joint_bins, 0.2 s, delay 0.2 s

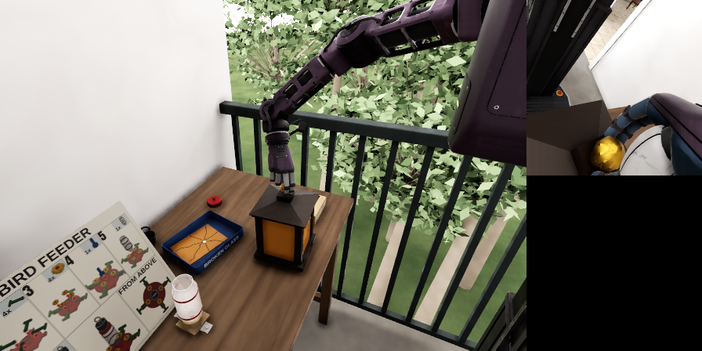R joints 75 29 -125 58 -37 63 53, 455 -157 992, 1 0 -100, -66 75 0, 33, tips 13 17 104, 19 62 105, 6 62 105, -8 34 55, -18 33 50. Torso joints 920. Base. Camera 131 436 1450, 47 -71 -53, -84 -54 -4

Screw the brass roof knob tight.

137 106 98 128 117 138 74 104 128 128 128 128 128 128 128 128 128 128 128 128 128 128 128 128 128 128 128
